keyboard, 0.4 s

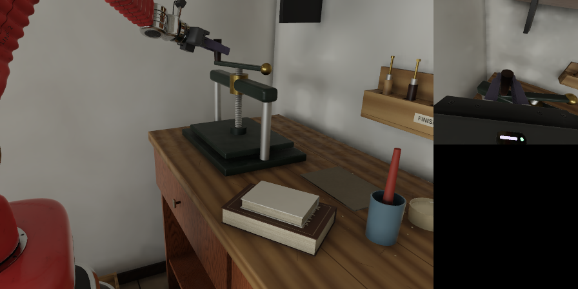R 18 112 1196, 72 35 59, 63 -1 -77, 26. Camera 429, 0 35 94, 100 1 0

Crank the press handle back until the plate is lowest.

> d89 f2 w23 e4 x4
